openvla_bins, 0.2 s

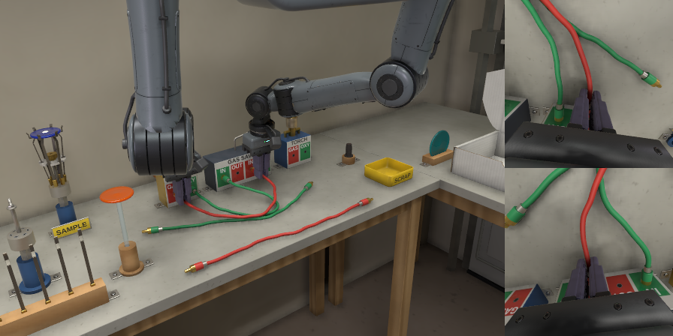R 25 13 1255, 0 87 48, -84 27 -48, 9. L -176 77 1140, 0 87 49, -84 26 -47, 9. Base. Camera 1349, -6 -91 -41

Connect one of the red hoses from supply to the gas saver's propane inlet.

122 122 136 132 126 131 1 122 123 135 133 127 131 1 128 128 128
